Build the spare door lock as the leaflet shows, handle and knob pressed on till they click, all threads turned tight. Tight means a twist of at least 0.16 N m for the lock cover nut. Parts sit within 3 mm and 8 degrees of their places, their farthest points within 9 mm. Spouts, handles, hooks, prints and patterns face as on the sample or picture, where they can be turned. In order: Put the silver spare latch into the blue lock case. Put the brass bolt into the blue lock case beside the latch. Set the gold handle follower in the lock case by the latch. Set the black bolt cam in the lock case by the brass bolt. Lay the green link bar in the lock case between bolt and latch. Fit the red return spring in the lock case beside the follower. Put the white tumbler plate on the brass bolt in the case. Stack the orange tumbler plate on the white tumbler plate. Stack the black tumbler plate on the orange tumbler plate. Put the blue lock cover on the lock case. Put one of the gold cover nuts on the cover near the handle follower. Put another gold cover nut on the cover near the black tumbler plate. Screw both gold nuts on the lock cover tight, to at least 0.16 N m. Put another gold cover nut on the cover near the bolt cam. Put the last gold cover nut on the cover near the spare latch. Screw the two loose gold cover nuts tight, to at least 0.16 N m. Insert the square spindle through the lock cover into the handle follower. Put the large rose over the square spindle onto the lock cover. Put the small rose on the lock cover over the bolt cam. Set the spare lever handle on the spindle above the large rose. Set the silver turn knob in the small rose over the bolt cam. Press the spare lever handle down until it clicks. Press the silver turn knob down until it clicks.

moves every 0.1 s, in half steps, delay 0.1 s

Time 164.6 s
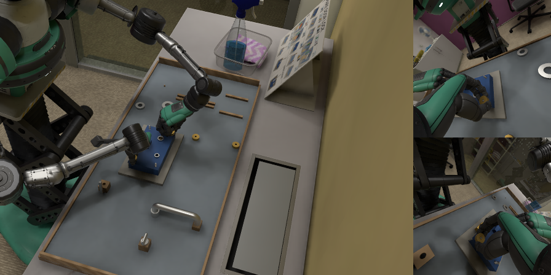C546 R463754472499600500489500599015t516532624i523562625m507562625r490543556l478542551e400703405 L492753503500600500599500514011t523465623i525440624m505439624r490457556l478458551e467699568

Lt489470485
Rt501527489i498486495m499487494 Lt496477491i497512496m500512495
Rt500510497i499495498m500495498 Lt496492498i499504499m499504499
Rt500499500i500501500m500501500 Lt500501500i500499500m499500500
Rt500499500i500501500m500501500 Li500499500m500499500
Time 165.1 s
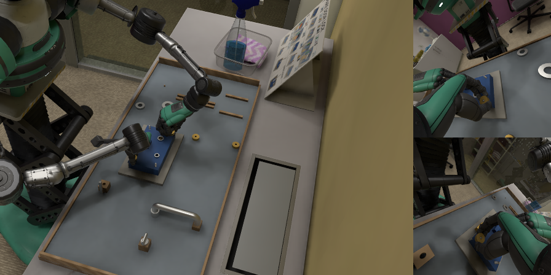C546 R463754472499600500489500599017t515531624i524563625m507563625r490543556l478542551e400703405 L492753503500600500599500514013t524467623i526439625m505439625r490457556l478458551e467699568

Rt500499500i500501500m500501500 Lt499501499i500499499m501498499
Rt500498500i500502500m500502500 Lt499502500i500498500m501498500
Rt500494500i500506500m500505500r500499501l500499501 Lt497506500i500495500m500495500r500501501l500501501
Ri500507500m500506500r500499502l500500503 Lt494508501i499494500m500494500r500501502l500500503
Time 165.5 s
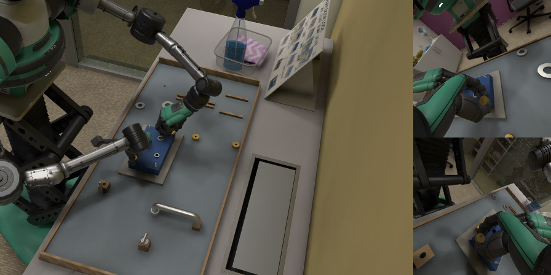C546 R463754472499600500489500599021t515529624i524564625m507565625r490543556l478542551e400703405 L492753503501600500599499514017t524468623i526437625m506436625r490457556l478458551e467699568

Rt500497500i500506500r500498506l500499504 Lt493506501i498496500m500494500r500502506l500501504
Ri500505500r500499504l501497504 Lm501498500r500501504l501502506
Rm499501500l501498504 Lt497501501r500502504
Rr500498503l501499504 Lr500500505l500500502
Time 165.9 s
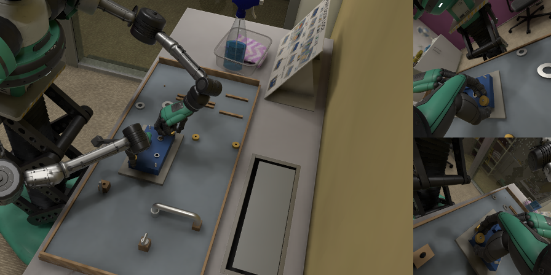C546 R463754472499600500489500599032t515524624i524572625m507570625r490541561l478539556e400703405 L492753503501600500599499514030t517476624i524431625m506430625r490459561l478460557e467699568

Ri500500501r500498503 Lt499500500l500500502
Ri500499501m500501501r500499503 Li500500501r500500502
Ri500497500 Lr500500501
Rr500501501 Lt499500500
Rr500501501 Ll501501501
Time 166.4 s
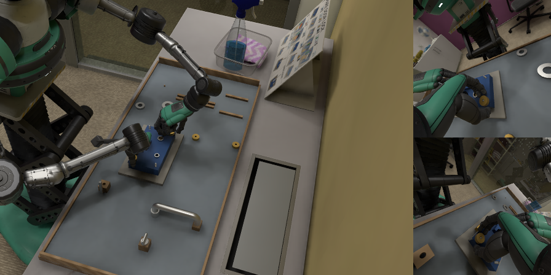C546 R463754472500600500489500599032t515524624i524571626m506570625r490540565l479539559e400703405 L492753503501600500599499514030t515476624i524431626m507430625r490460566l478460559e467699568

Rt500496501i500502500m500506501r500501501 L500498500
Rt500491500i500509499m500513500 L501488504500494500500
R501498502t500489500i500513500m500517500 L502476512500484500500
R504488505i500508500m500515500 L503470526500466500500
R512474510m500508500e516488503 L504472541500450500500
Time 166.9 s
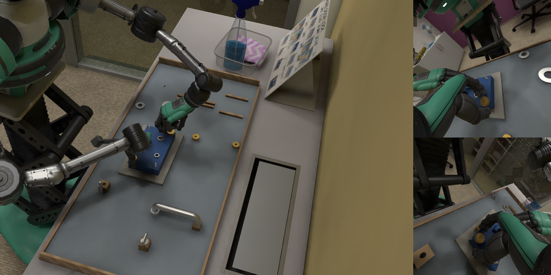C546 R464754472499600500489500599053t515515624i524581625m506584625r490540566l479539559e400703405 L493750505501600500598499522030t515476624i524431626m507430625r490460566l479461560e468699570

R535464526500502500500t500498500m500497500e538488516 L507476549500438500500
R556460543500506500500m500494500e559494534 L506482551500434500500
R574470556500506500500m500494500e574500550 L506486551498434501500
R581480560500506500500 L508488550498434501500
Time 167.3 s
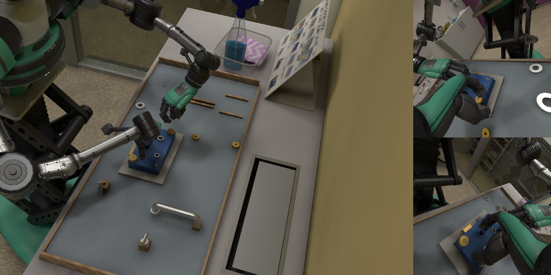C546 R470747477499600500491500600057t515512624i524582625m506585625r490540566l479539559e407701409 L494746513501600500582499557030t515476624i524431626m507430625r490460566l479461560e464700588

R585490563500506500500 L508488550501432502500e461488591
R585494563500508500500 L506488551501432502500e458480588
R583498563499508498500 L506488551500434500500
R583502563499508498500 L506486551500434500500
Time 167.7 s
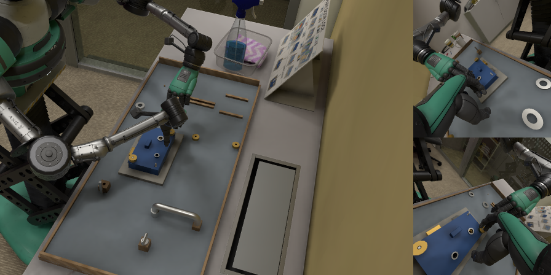C546 R490745491498600501496499600055t515512624i524582625m506582625r490540566l479539559e423701423 L496743525500600500540500592030t515476624i524431626m507430625r490460566l479461560e456698607

R582508561499506498500 L506488551500434500500
R579512558501506497500 L508488550500432500500
R566522546 L508488550500432500500
R548532533499504496500e528476575 L506488551501434502500
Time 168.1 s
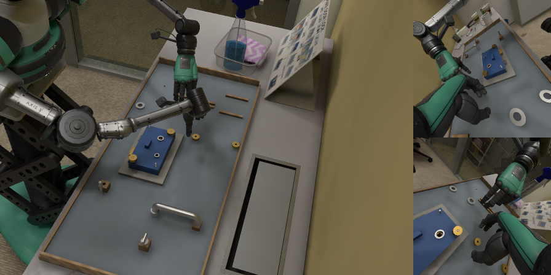C546 R507747504498600501500499600055t515512624i524582625m506582625r490540566l479539559e435697443 L498740536501600500492500600030t515476624i524431626m507430625r490460566l479461560e445691623

R528542518e515482548 L505492547501436502500
R512546504e505494526 L506496545500440500500
R501540497e500504511 L505504537500450500500
R501524497e499502504 L504508528500460500500
